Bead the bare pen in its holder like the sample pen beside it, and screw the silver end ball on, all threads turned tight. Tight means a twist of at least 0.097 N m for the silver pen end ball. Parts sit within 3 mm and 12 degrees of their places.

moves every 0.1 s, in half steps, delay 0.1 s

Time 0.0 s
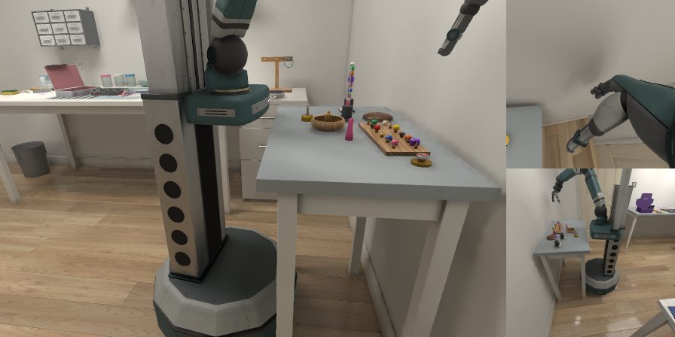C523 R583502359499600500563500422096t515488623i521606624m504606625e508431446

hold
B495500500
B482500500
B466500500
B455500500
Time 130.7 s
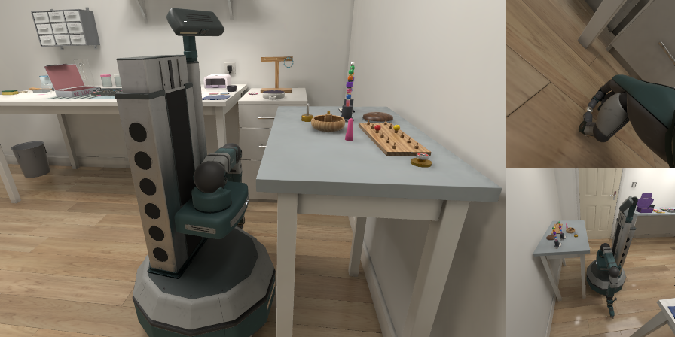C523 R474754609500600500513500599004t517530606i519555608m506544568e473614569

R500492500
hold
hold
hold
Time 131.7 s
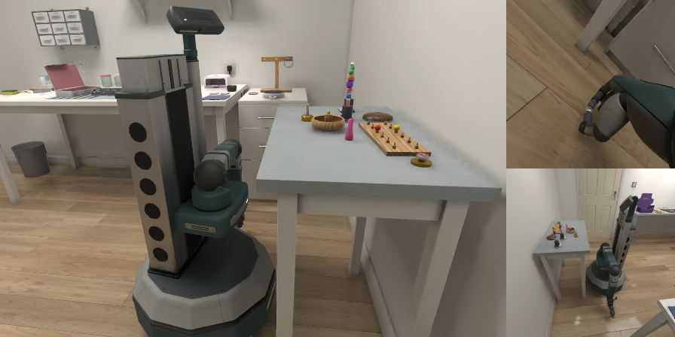C523 R474749609500600500513500599004t517530606i519555608m506544568e473608569

R500462500e500462500
R500456500e500456500
R500450500e500450500
R500450500e500450500
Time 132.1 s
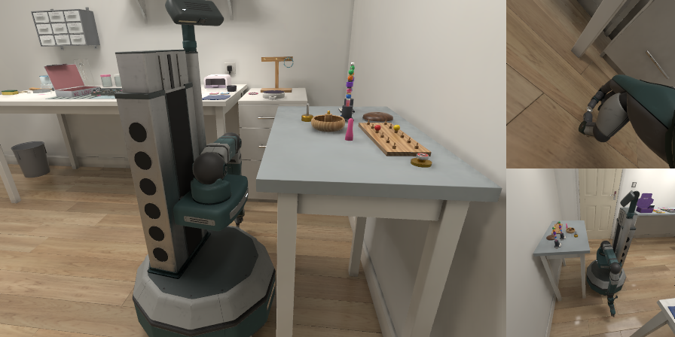C523 R474741609500600500513500599004t517530606i519555608m506544568e473600569

R500452500e500452500
R500454500e500454500
R500456500e500456500
R500458500e500458500
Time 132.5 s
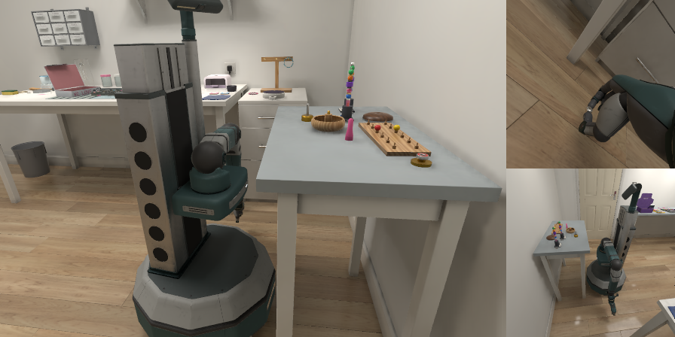C523 R474730609500600500513500599004t517530606i519555608m506544568e473590569

R500462500e500462500
R500464500e500464500
R500464500e500464500
R500464500e500464500
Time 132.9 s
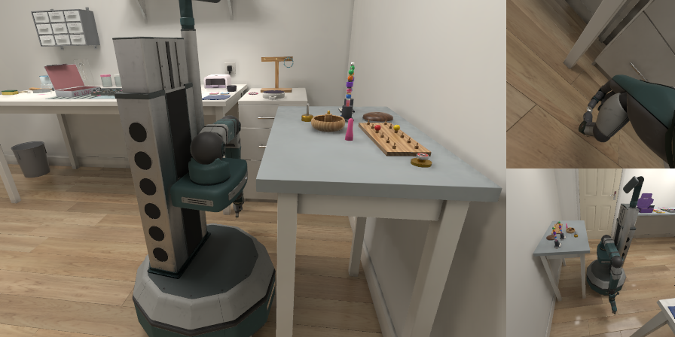C523 R474722609500600500513500599004t517530606i519555608m506544568e473581569

R500468500e500466498
R500462500e500462500
R500458500e500460500
R500460500e500460500
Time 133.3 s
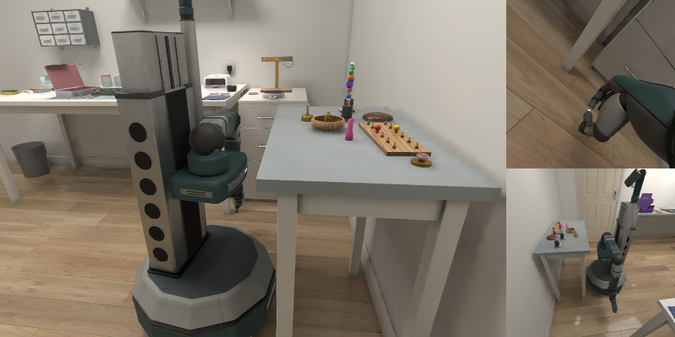C523 R474714609500600500513500599004t517530606i519555608m506544568e473574569

R500462500e500462500
R500464500e500464500
R500466500e500466500
R500468500e500468500
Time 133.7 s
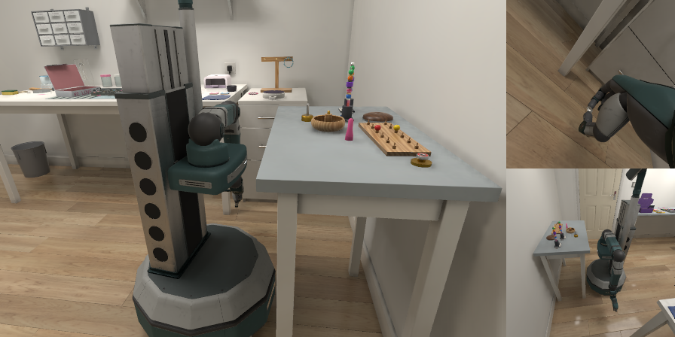C523 R474706609500600500513500599004t517530606i519555608m506544568e473565569

R500466500e500466500
R500466500e500468500
R500468500e500466498
R500466500e500466500
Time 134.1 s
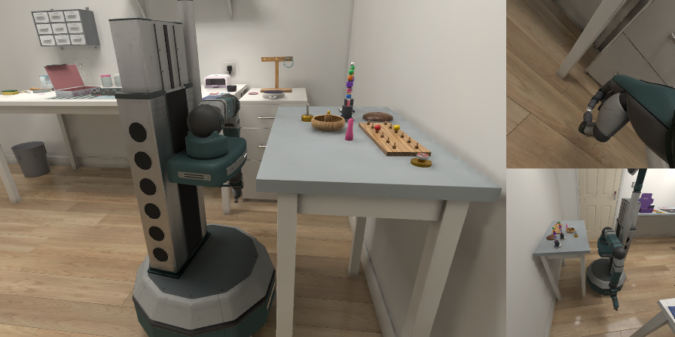C523 R474699609500600500513500599004t517530606i519555608m506544568e473558569

R500462500e500462500
R500462500e500464500
R500462500e500464500
R500462500e500462500
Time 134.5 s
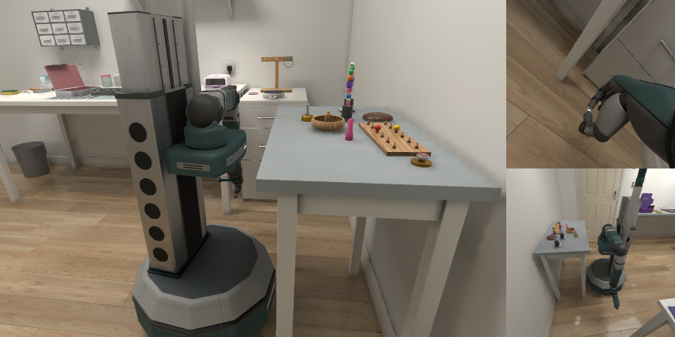C523 R474691609500600500513500599004t517530606i519555608m506544568e473551569

R500462500e500462500
R500466500e502464498
R500462500e500462500
R500458500e500458500
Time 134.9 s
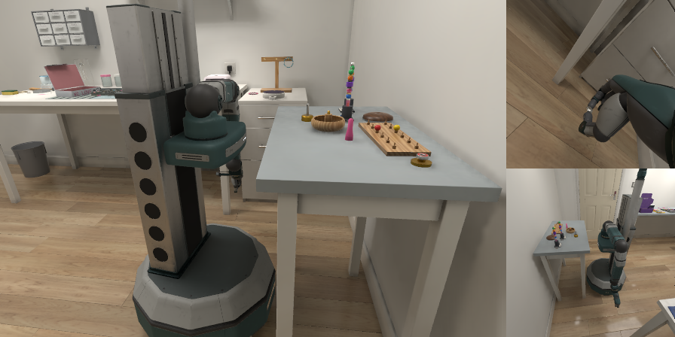C523 R474683609500600500513500599004t517530606i519555608m506544568e473543569

R500460500e500460500
R500464500e500464500
R500466500e500466500
R500466500e500466500
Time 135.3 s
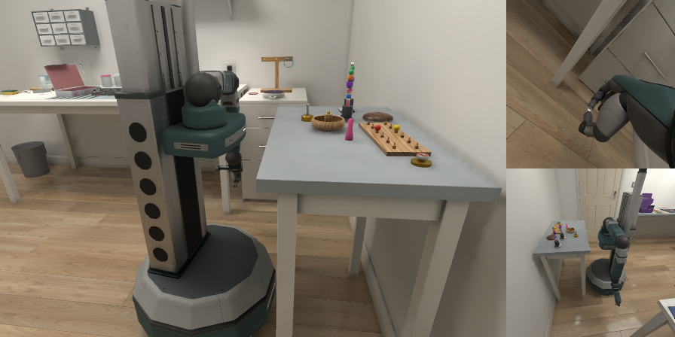C523 R474675609500600500513500599004t517530606i519555608m506544568e473535569

R500468500e500468500
R500468500e500468500
R500470500e500470498
R500466500e500466500
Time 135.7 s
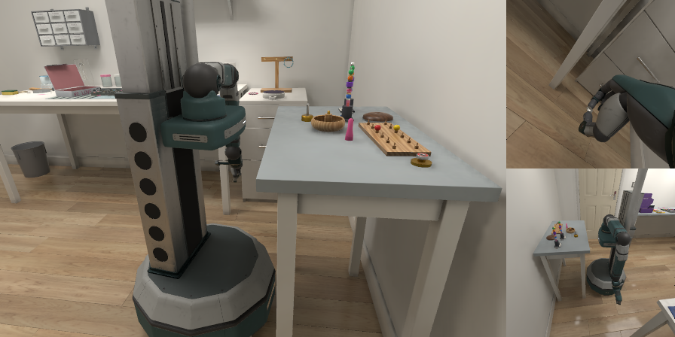C523 R474668609500600500513500599004t517530606i519555608m506544568e473528569

R500464500e500464500
R500464500e500464500
R500466498e500466500
R500466498e500466500
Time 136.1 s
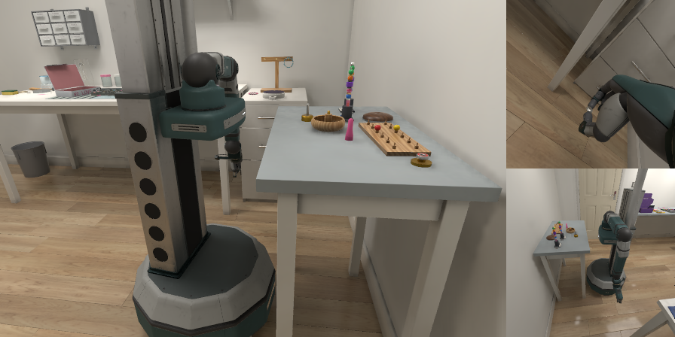C523 R474661609500600500513500599004t517530606i519555608m506544568e473520569

R500466500e500466500
R500470500e502472498
R500476500e500478498
R500484500e502482498
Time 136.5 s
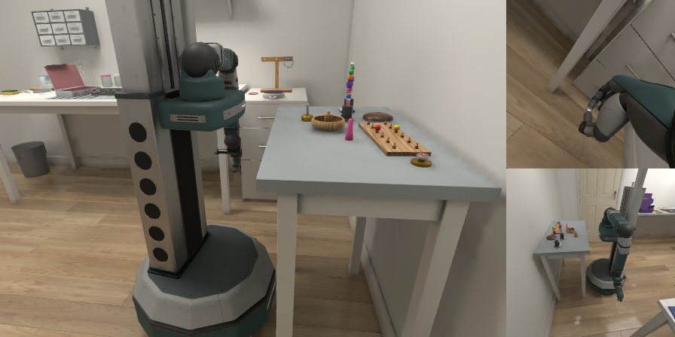C523 R474654609500600500513500599004t517530606i519555608m506544568e473513569

R500492500
R500496500
hold
hold
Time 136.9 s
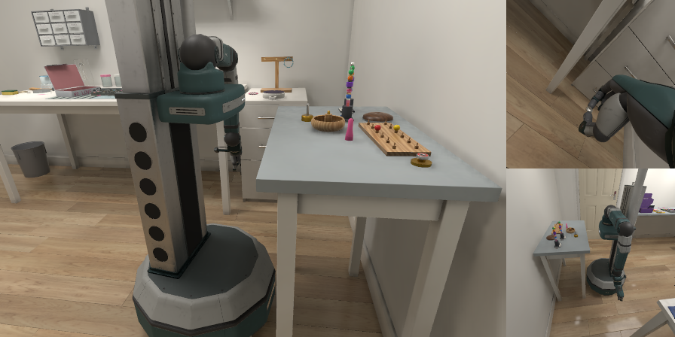C523 R474652609500600500513500599004t517530606i519555608m506544568e473511569

hold
R502484498
R502466498502500500500
R504438496504500500500
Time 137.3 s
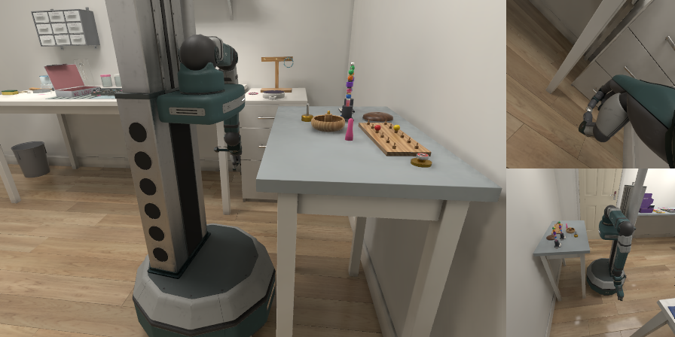C523 R474650609500600500513500599004t517530606i519555608m506544568e473510569

R505414493504500500500
R507398493504502500500
R507392493504502500500
R507390493506502499500i501496498
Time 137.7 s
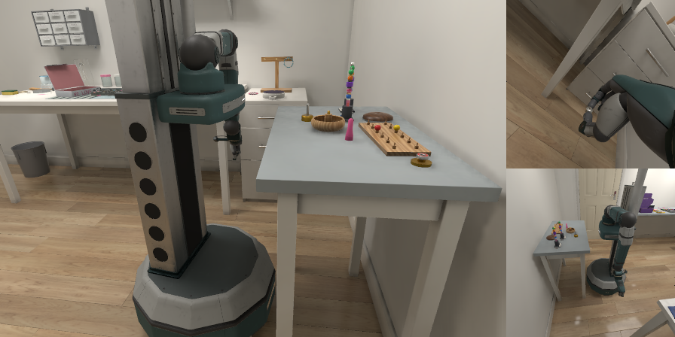C523 R475634608501600503514497599004t517530606i519555608m506544568e473494568

R505392491506502499500
R505392491504502500500t500502499m500500499
R507392493504502500500i501496498m500500498
R507392493504502500500
